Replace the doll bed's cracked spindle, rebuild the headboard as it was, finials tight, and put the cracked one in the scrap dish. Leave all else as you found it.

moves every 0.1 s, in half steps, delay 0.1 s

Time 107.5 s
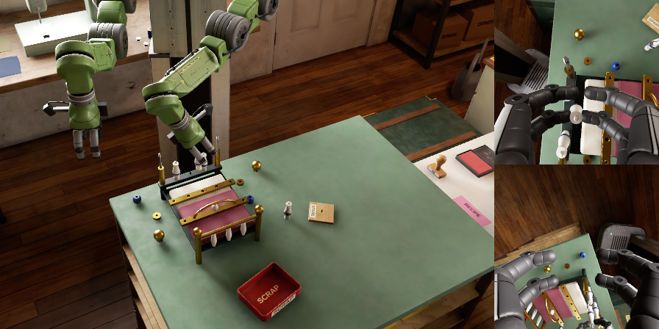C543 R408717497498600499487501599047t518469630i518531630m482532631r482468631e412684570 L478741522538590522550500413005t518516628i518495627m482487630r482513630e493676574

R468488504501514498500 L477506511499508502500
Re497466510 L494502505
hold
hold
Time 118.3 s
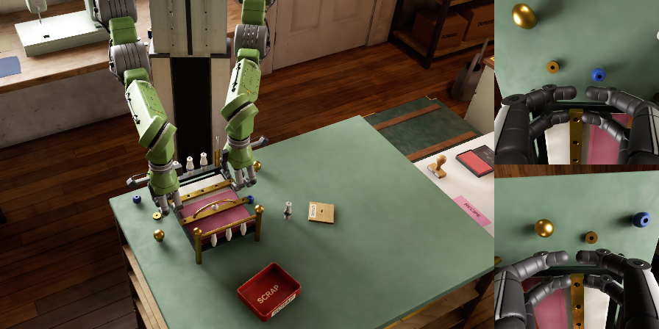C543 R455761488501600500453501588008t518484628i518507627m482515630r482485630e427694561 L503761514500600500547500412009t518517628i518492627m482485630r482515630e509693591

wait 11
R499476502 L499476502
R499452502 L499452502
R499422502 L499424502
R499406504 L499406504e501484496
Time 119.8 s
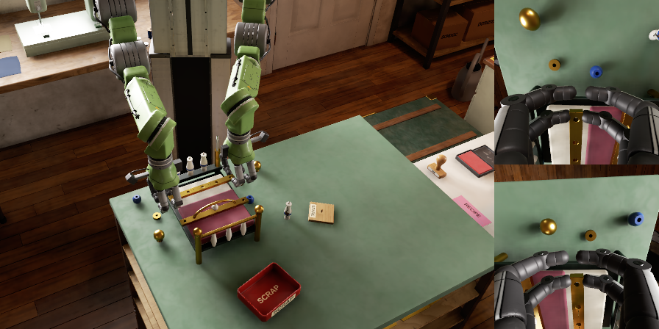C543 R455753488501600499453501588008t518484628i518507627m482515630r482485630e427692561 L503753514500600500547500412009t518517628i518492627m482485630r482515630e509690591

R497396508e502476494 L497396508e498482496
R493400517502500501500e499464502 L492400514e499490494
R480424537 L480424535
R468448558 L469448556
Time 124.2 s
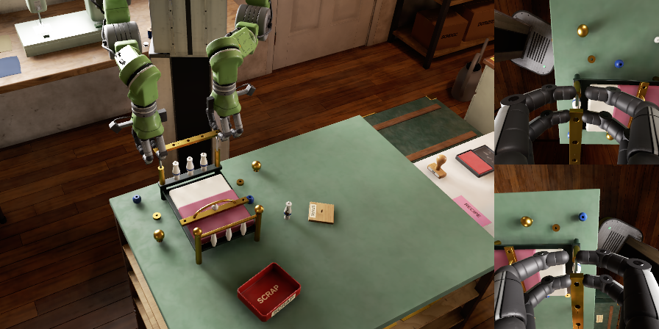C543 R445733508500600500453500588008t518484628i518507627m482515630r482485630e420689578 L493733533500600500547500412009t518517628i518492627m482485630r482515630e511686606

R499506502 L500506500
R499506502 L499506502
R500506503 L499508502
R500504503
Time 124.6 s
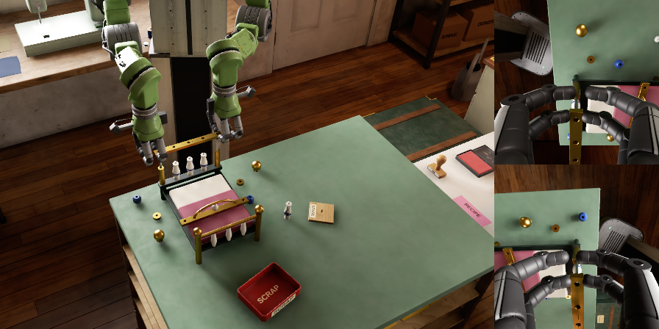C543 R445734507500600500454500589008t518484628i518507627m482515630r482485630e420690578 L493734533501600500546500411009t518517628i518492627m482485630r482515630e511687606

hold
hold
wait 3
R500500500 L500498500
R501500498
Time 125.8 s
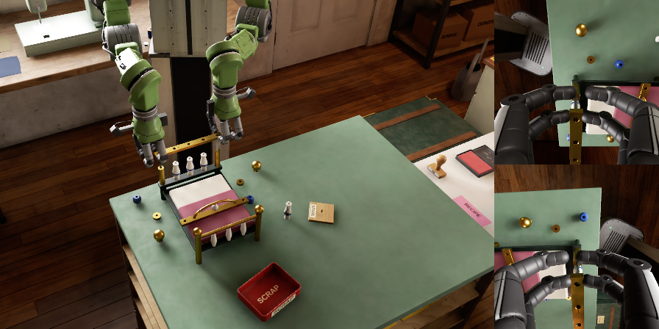C543 R445735507500600500454500589008t518484628i518507627m482515630r482485630e420690578 L493735532501600500546499411009t518517628i518492627m482485630r482515630e511687606

R500536503 L499536502
R500546503 L500546500
R499544502 L500544500
R500534503 L500536503
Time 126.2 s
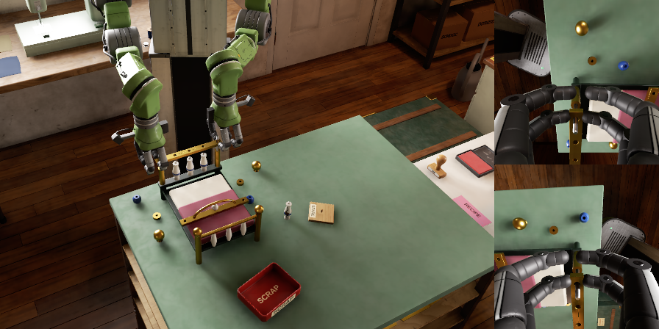C543 R445743507500600500454500589008t518484628i518507627m482515630r482485630e420693579 L493743532501600500546500411009t518517628i518492627m482485630r482514630e511691606

R500524503 L500526503
R500512503 L499512502
hold
hold
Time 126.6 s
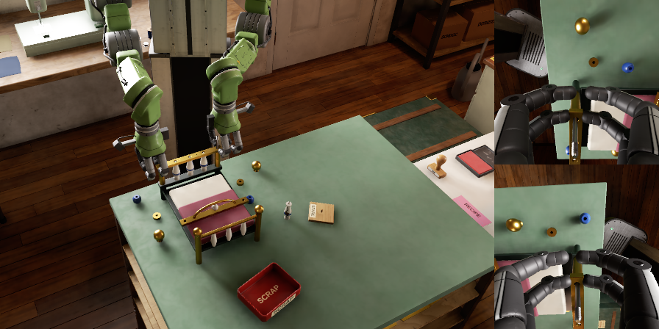C543 R445747507500600500454500589008t518484628i518507627m482515630r482485630e419695579 L493747532501600500546499411009t518517628i518492627m482485630r482514630e511692607

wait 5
Rt500497502i500505502m500497498r500503498 Lt500503502i500496502m500503498r500497498
Rt500490503i500515503m500507500r500493500 Lt500509503i500486504m500493500r500507500
Rt500485504i500523504m500516501r500484501 Lt500514504i500478504m500484501r500516501
Rt500488502i500520503m500517502r500483502 Lt500512503i500480503m500483501r500517501
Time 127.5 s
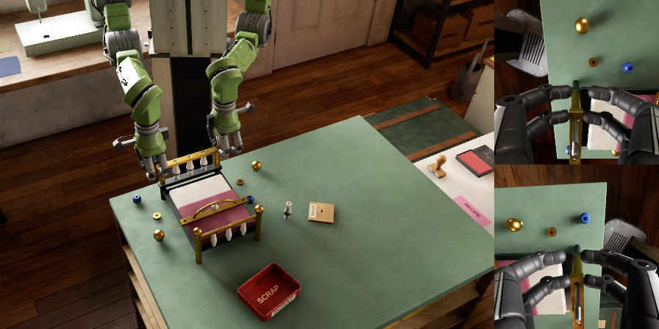C543 R445747507500600500454500589030t518475631i518520630m482521630r482479630e419695579 L493747532501600500546499411030t518526631i518480630m482479630r482521630e511692607

R499496502m500512501r500488501 L502496501m500488501
R497482500 L506478499t500503500m500495500
R490466500 L510458493t500500499i500498500
R475458497 L528454476
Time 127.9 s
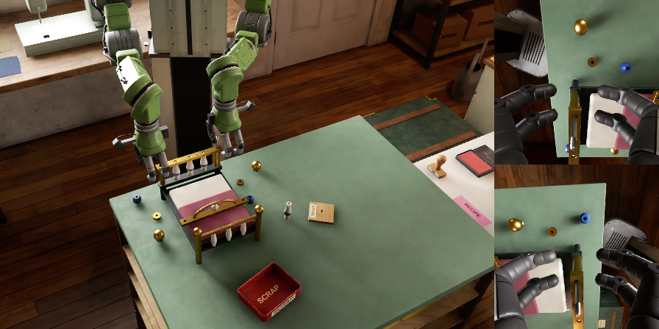C543 R445744507500600500454500589048t518468631i518532631m482532631r482467631e419694579 L494743531501600500546499411049t518533632i518468631m482468631r482532631e511691606

R456460493 L546462457
R438478490 L565478438
R429500488 L573494430
R439526488 L572510431
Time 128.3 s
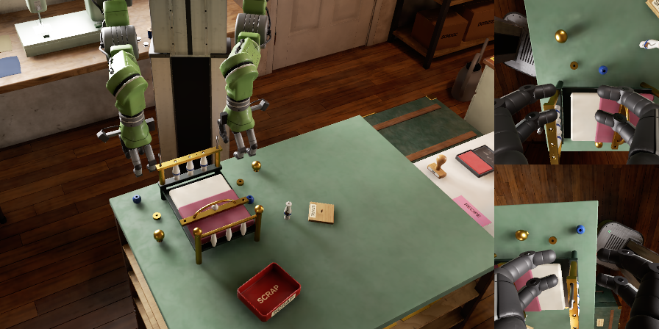C543 R433739505501600500454500589048t518468632i518532631m482533631r482467631e417692579 L506738520500600500546500411048t518532631i518467631m482468631r482532631e510689595

R457548491 L565528441
R478570496 L544556463
R492584501 L524582480
R499588504 L509600494
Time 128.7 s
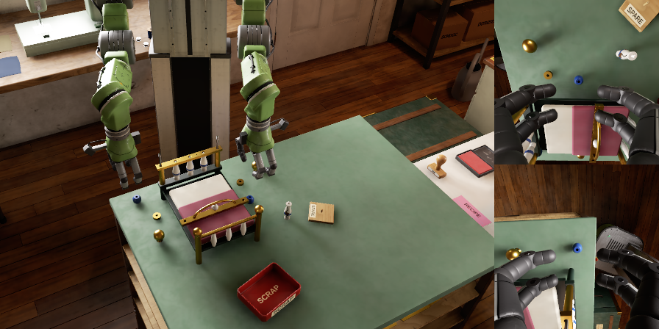C543 R427752503500600501454500589048t518468632i518532631m482533631r482467631e415696579 L515748510500600501546501411048t518532631i518467631m482468631r482533631e512693587

R500582503 L502602501
R500566503 L499586504
R500548503 L498564503
R500524503 L498536503
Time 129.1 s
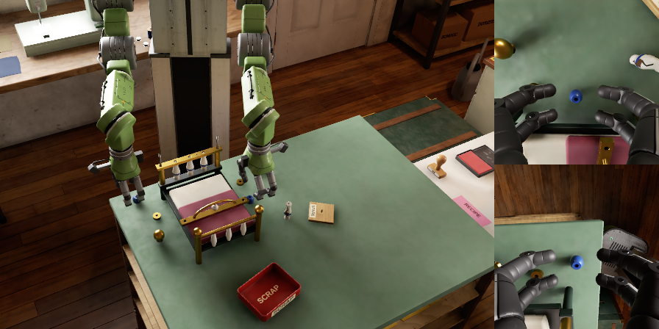C543 R428766504500600500454500589048t518468632i518532631m482533631r482467631e415700580 L516766510501600500546500411048t518532631i518467631m482468631r482533631e512698587

L498514503
hold
hold
R500520500t500505499i500495499m500494499r500506499 L499520502t500495499i500506499m500506500r500494500
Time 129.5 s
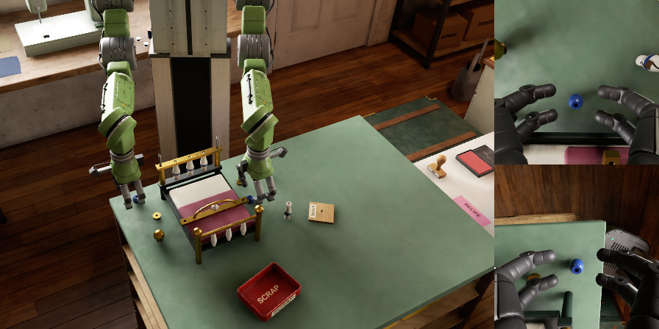C543 R428768504500600500454500589048t518468632i518532631m482533631r482467631e415701580 L516767510501600500546500411048t518532631i518467631m482468631r482533631e512699587

R500538500t500510499i500489499m500489499r500512499 L499540502t500489499i500511499m500511500r500488500
R500542500t500510499i500489499m500489499 L499542502i500511500m500512500r500488500
R500530500t500511500i500488500m500488500r500512500 L500530503t500489500i500512500m500512500r500488500
R500516503t500509500i500489500m500489500r500511500 L500516503t500492500i500511500m500510500r500495500
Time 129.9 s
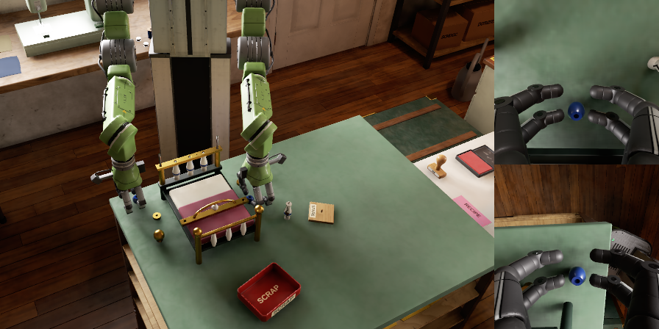C543 R428775503500600500454500589025t518480631i518521630m482521630r482479630e415702579 L516775510501600500546500411025t518520631i518479631m482480631r482520631e512701587

Ri500495500m500495500r500505500 Lt500494500i500506500m500506500r500494500
Rt500501500m500499500r500501500 Lt500504500i500501499m500501499r500498499
Rt500494499i500498499m500496498r500504498 Lt500506499i500502498m500504497r500495497
Rt500496498i500495497m500493496r500507496 Lt500503498i500505496m500507495r500492495
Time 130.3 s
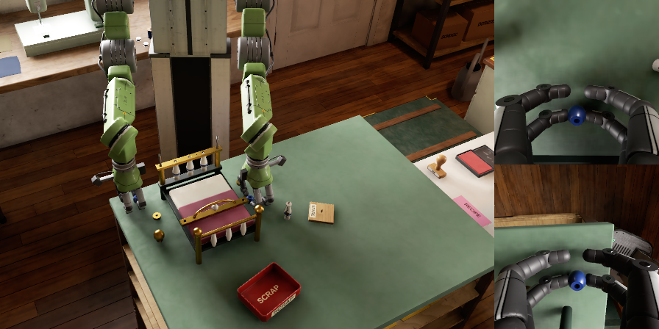C543 R428776504500600500454500589015t518485631i518515630m482518631r482482631e415702579 L516776511501600500546499411017t518518631i518485630m482483631r482518631e512701587

Rt500499498i500493496m500491495r500509495 Lt500499498i500506497m500509496r500491496
hold
L499498502m500508496
R499498502i500499500 Lm500508496
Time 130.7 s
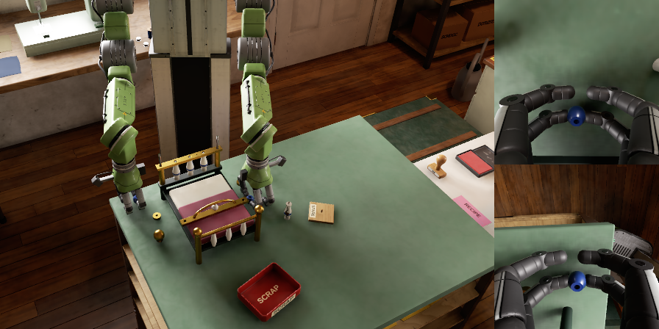C543 R428776503500600500454500589011t518482629i518509627m482517630r482483630e415702579 L516776510501600500546500411012t518519629i518491627m482484630r482517630e512701587

hold
hold
hold
hold
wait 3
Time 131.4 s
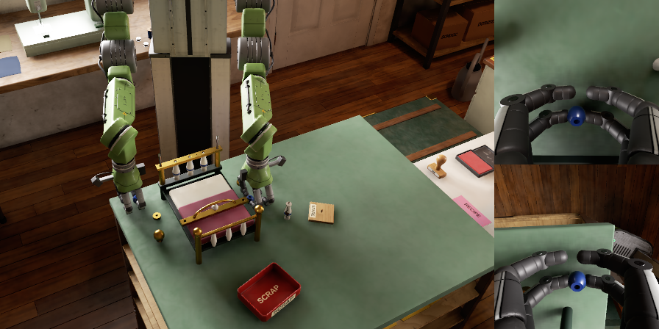C543 R428776503500600500454500589010t518482628i518508627m482517630r482483630e415702579 L516776510501600500546499411011t518518629i518491627m482484630r482517630e512701587

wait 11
R500480503 L499476502
R500456503 L499452502
R499432502 L500422500
R499416502 L499406504502500501500
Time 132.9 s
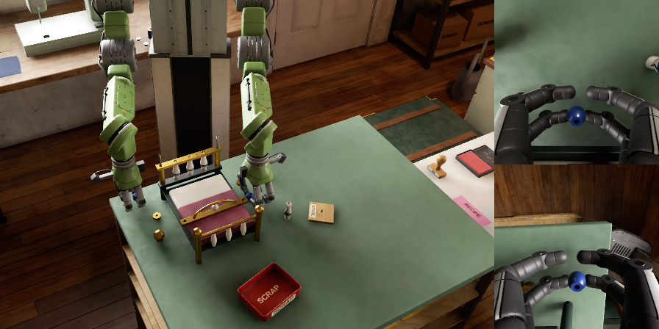C543 R428770503500600500454500589010t518482628i518508627m482517630r482483630e415701580 L516770510501600500546499411011t518518629i518491627m482484630r482517630e511699588

R499404502 L500394503
R499402502 L500392503
R499400502 L496390505
R502398501 L487392511
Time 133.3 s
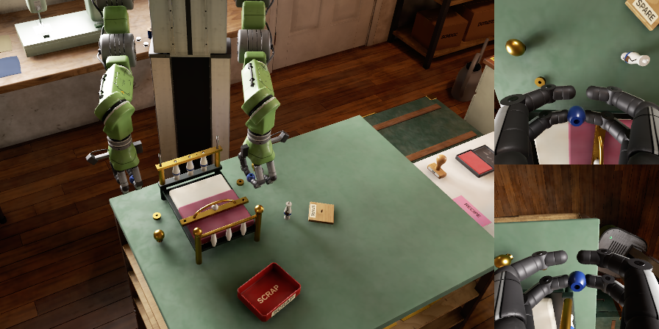C543 R427751504500600499454501589010t518482628i518508627m482517630r482483630e415696580 L516748511500600499546499411011t518518628i518491627m482484630r482517630e512692588

R508406503 L471408526
R515416506 L454426543
R535436510 L435454562
R555458516 L425476572
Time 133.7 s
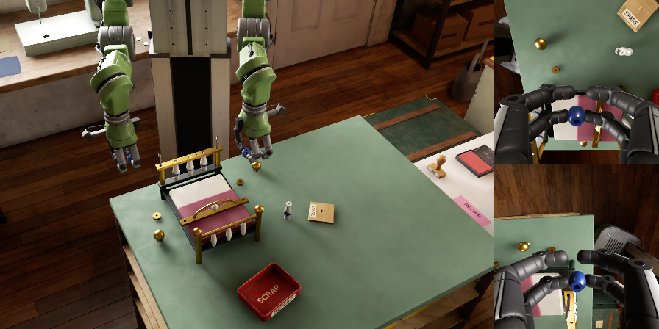C543 R430733504500600499454501589010t518482628i518508627m482517630r482483630e416689578 L509731516500600499546499411011t518518628i518491627m482484630r482517630e510686594

R569480518500498500500 L427494570
R568494515 L434500560e503500544
R553504512e513500499 L450506545e503512530
R534510508e507498500 L469510529
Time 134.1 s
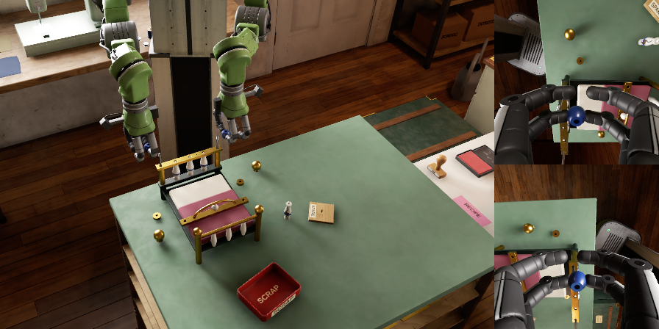C543 R441729507500600499453501588010t518482628i518508627m482517630r482483630e419688578 L496729528501600499546499411011t518518628i518491627m482484630r482517630e510685602

R514508505 L484508515
R502504504
hold
hold
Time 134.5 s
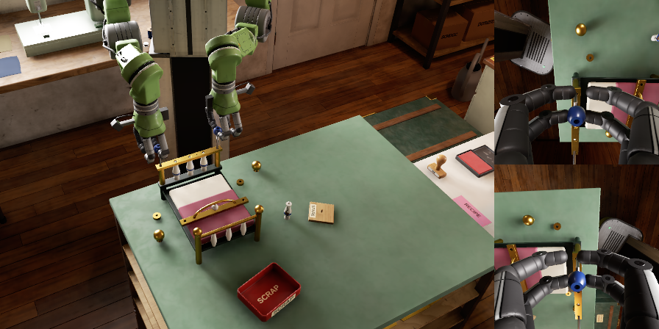C543 R446731508500600500453500588010t518482628i518508627m482517630r482483630e420688578 L492731532500600500546500411011t518518629i518491627m482484630r482517630e511686604

hold
hold
hold
hold
hold
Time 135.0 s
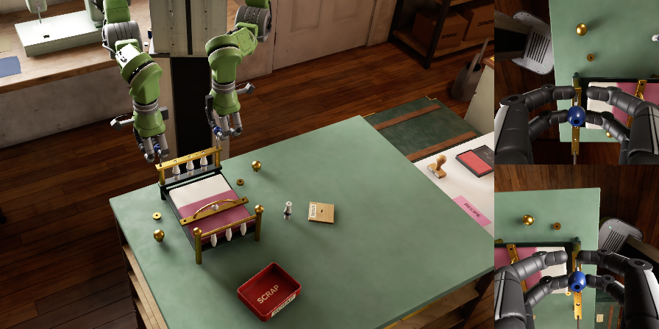C543 R446731508500600500453501588010t518482628i518508627m482517630r482483630e420688578 L492731532500600500546500411011t518518629i518491627m482484630r482517630e511686604

L500500503
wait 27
R502502501 L499502502
R502504501 L497504500500498500500
R499506502 L497506500
R499506502 L499506502
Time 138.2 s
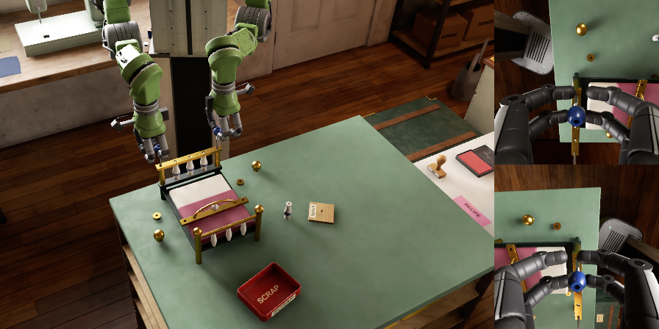C543 R446731508500600500453500588010t518482628i518508627m482517630r482483630e420688578 L492732532500600500547500412011t518518629i518491627m482484630r482517630e510687604

R499508502 L500508503
R500508503 L500508503
hold
hold
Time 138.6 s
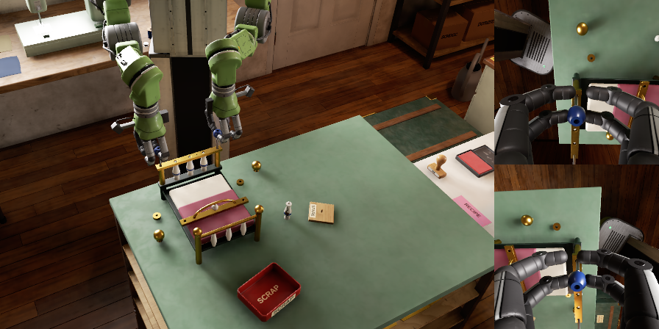C543 R446733508500600500453500588010t518482628i518508627m482517630r482483630e420689578 L492733532500600500547500412011t518518629i518491627m482484630r482517630e511688605

hold
R499500502
L499500502
R499508502 L499510502
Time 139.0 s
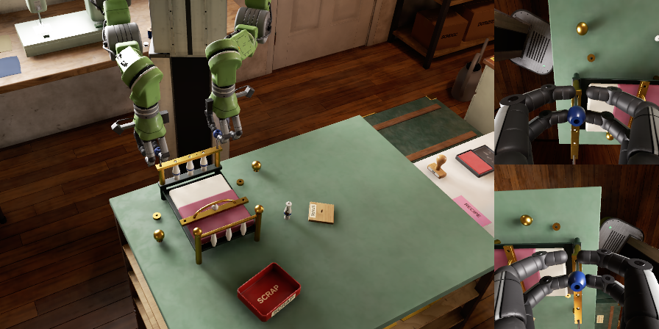C543 R446734508500600500453500588010t518482628i518508627m482517630r482483630e420689578 L492733532500600500547500412011t518518629i518491627m482484630r482517630e511688604

R499524502 L500526503
R500536503 L500536503
R500538503 L500536500
R502530501 L500530500
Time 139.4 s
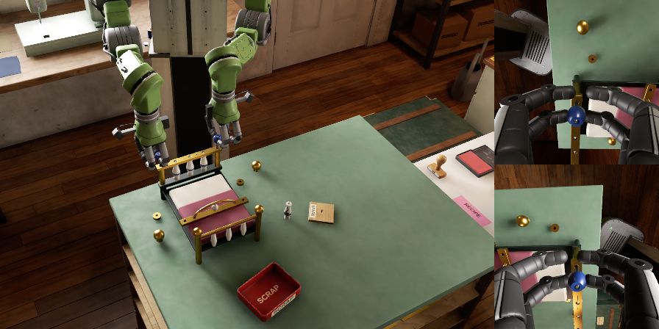C543 R446739508500600500453500588010t518482628i518508627m482517630r482483630e420691579 L492739532500600500547500412011t518518629i518491627m482483630r482517630e511690605

R500524500 L502524501r500492496
R499514502 L500514503
R499506502
hold
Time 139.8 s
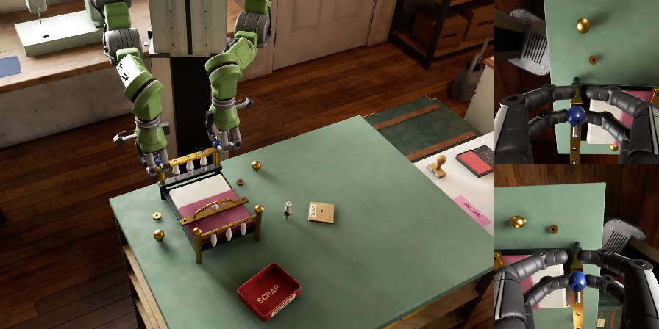C543 R446743508500600500453500588010t518482628i518508627m482517630r482483630e420694579 L492743532500600500547500412011t518518629i518491627m482483630r482517630e511692605

L500500500
hold
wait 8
R500498503500502500500m500492497r500508497
Rt500498500i500504501m500496498r500504498 Lt500502501i500496501m500505498r500496498
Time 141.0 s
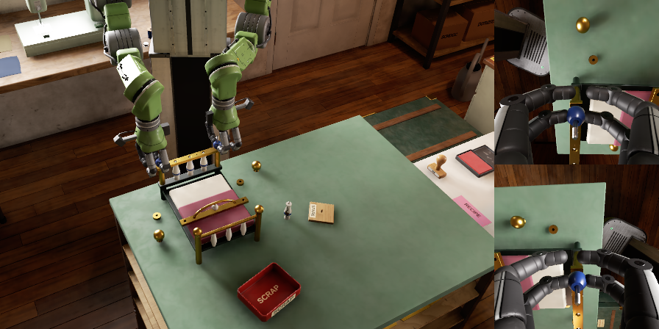C543 R446743508500600500453501588010t518482628i518508627m482517630r482483630e420694579 L492743532500600500547500412011t518518629i518491627m482483630r482516630e511692605

R499500502500500500500t500493502i500512503m500504500r500496500 Lt500506502i500488503m500496500r500504500
R499500502t500491503i500518504m500510501r500490501 Lt500509502i500483503m500490500r500511500
Rt500492502i500516502m500511500r500489500 Li500485502m500490500r500511500
R500494503 L499496504i500491501m500492500r500508501
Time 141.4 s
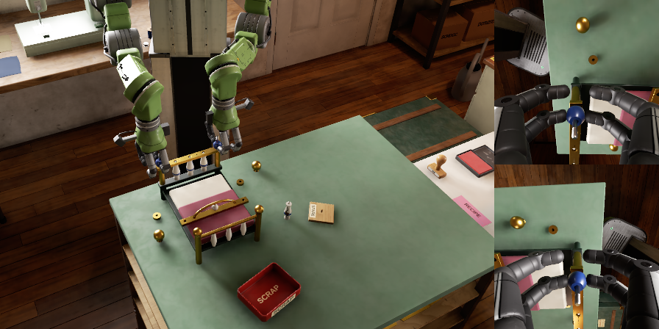C543 R446743508500600500454500589031t518475631i518522630m482523630r482478630e420694579 L492743532500600500547500412031t518526630i518478630m482477630r482523630e511692605

R500478503i500504500m500504500r500496500 L499478504m500497500
R502458501m500501500 L500458503
R502442497 L502442497
R507440488 L507442488
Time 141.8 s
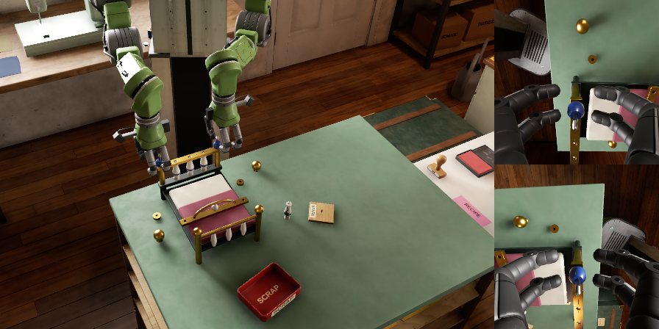C543 R446739507500600499454501589041t518472631i518528630m482528630r482472630e420692579 L492739532500600500547500412039t518528631i518472630m482472630r482528631e511690605

R518456466 L519458467
R528476444 L533478445500500500500
R538492421 L543492425
R543500410 L549500412
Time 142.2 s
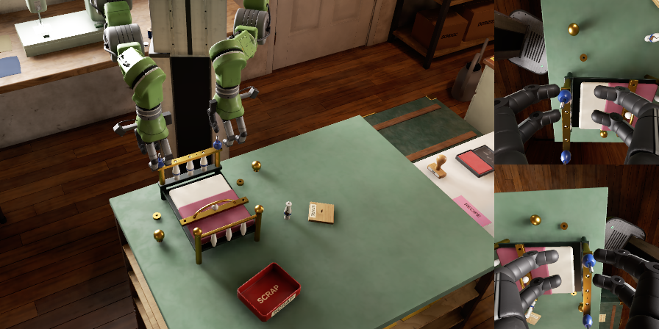C543 R450730499500600500454500589041t518472631i518528630m482528630r482472630e425686567 L497730524500600500547500412039t518528631i518472630m482472630r482528631e509686595

R547506405 L550506408
R546514410 L549514412
R541534421 L545536424
R534558433 L539558437
